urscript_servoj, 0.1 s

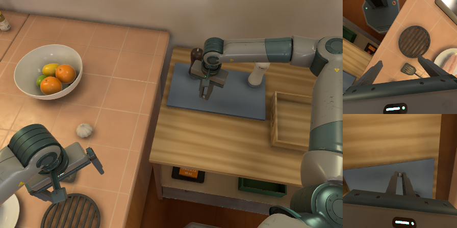R joints 99 55 -109 102 -87 78 -74, 596 -357 79, 0 0 -100, 86 50 0, 17. L joints 105 45 -84 122 -72 98 -101, 482 200 258, 0 0 -100, 0 100 0, 128. Torso joints 679. Base. Camera 183 100 988, 40 -28 -87, -56 -83 1
servoj([1.7322, 0.9590, -1.8973, 1.7875, -1.5267, 1.3581, -1.2887]) # right
rq_move(222) # right
servoj([1.8339, 0.7881, -1.4730, 2.1353, -1.2612, 1.7075, -1.7644]) # left
rq_move(0) # left
set_torso([0.679])
set_base([0.000, 0.000, 0.0000])

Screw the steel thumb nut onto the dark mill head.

servoj([1.7938, 0.9447, -1.8727, 1.7258, -1.4639, 1.4289, -1.5270]) # right
rq_move(254) # right
servoj([1.8351, 0.7875, -1.4724, 2.1335, -1.2596, 1.7087, -1.7652]) # left
set_torso([0.678])
set_base([0.000, 0.000, -0.0002])
